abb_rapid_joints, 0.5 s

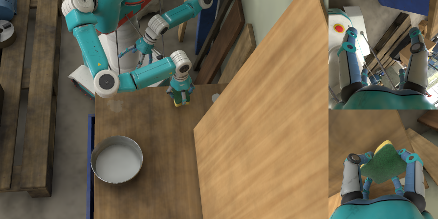R joints 66 40 -58 99 64 -91 13, 495 -150 606, 7 1 -100, 59 80 5, 49, tips 0 -35 124, 39 0 124, 0 27 124, -40 0 124. L joints 45 8 -71 109 -135 74 48, 209 -128 556, -19 -53 -83, 72 -65 25, 126, tips 0 73 123, 73 0 123, 0 -73 123, -73 0 123. Torso joints 212. Camera 1105 -982 2245, -32 38 -86, 75 66 1
T_ROB_R: MoveAbsJ [66.2,40.1,-58.4,98.5,63.7,-91.4,12.7], vmax, fine, tool0;
T_ROB_R: g_MoveTo 48.7;
T_ROB_R: Set_thumb [0.0,-34.8,124.1];
T_ROB_R: Set_index [39.0,0.0,124.4];
T_ROB_R: Set_middle [0.0,27.3,124.1];
T_ROB_R: Set_ring [-39.6,0.0,124.3];
T_ROB_L: MoveAbsJ [44.9,7.7,-71.1,108.9,-135.1,74.1,47.5], vmax, fine, tool0;
T_ROB_L: g_MoveTo 126.1;
T_ROB_L: Set_thumb [0.0,72.7,123.1];
T_ROB_L: Set_index [72.8,0.0,123.1];
T_ROB_L: Set_middle [0.0,-72.8,123.1];
T_ROB_L: Set_ring [-72.8,0.0,123.1];
Set_torso [211.9];

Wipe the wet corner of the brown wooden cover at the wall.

T_ROB_R: MoveAbsJ [70.5,32.9,-59.1,86.5,63.2,-90.2,8.9], vmax, fine, tool0;
T_ROB_R: g_MoveTo 33.7;
T_ROB_R: Set_thumb [0.0,-30.2,122.6];
T_ROB_R: Set_index [30.2,0.0,123.1];
T_ROB_R: Set_middle [0.0,21.3,123.0];
T_ROB_R: Set_ring [-30.9,0.0,123.1];
